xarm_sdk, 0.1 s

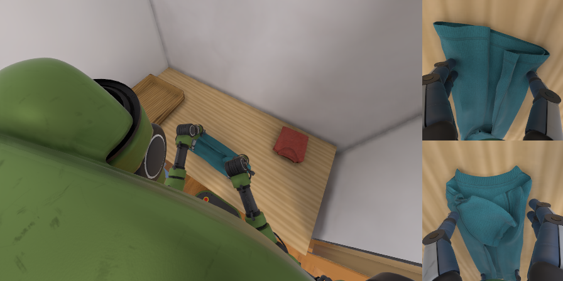R 358 33 39, 0 0 -100, -99 12 0, 123, tips 0 -70 145, 12 70 147, -12 70 147. L 395 338 17, 1 0 -100, 100 -4 1, 123, tips 0 71 146, 12 -69 146, -12 -70 147. Base. Camera 84 35 855, 38 25 -89, 55 -84 0
right.set_servo_cartesian([358.3, 33.3, 39.0, -179.9, -0.2, -97.1])
right.set_gripper_position(827)
right.move_thumb(0.0, -70.1, 145.4)
right.move_index(11.5, 69.6, 146.6)
right.move_middle(-11.5, 69.7, 146.7)
left.set_servo_cartesian([395.2, 337.9, 17.5, 179.5, 0.0, 87.7])
left.set_gripper_position(829)
left.move_thumb(0.0, 70.6, 145.9)
left.move_index(11.5, -69.2, 146.3)
left.move_middle(-11.5, -69.8, 146.6)
base.move(0.0, 0.0, 0.0)

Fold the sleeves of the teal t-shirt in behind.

right.set_servo_cartesian([355.6, 35.0, 53.5, -180.0, -0.2, -97.1])
right.set_gripper_position(829)
right.move_thumb(0.0, -70.4, 145.1)
right.move_index(11.5, 69.9, 146.8)
right.move_middle(-11.5, 69.8, 146.8)
left.set_servo_cartesian([393.7, 337.5, 13.1, 180.2, 0.1, 87.7])
left.set_gripper_position(730)
left.move_thumb(0.0, 67.6, 147.1)
left.move_index(11.5, -68.6, 146.5)
left.move_middle(-11.5, -69.5, 147.2)
base.move(0.0, -0.2, 0.0)
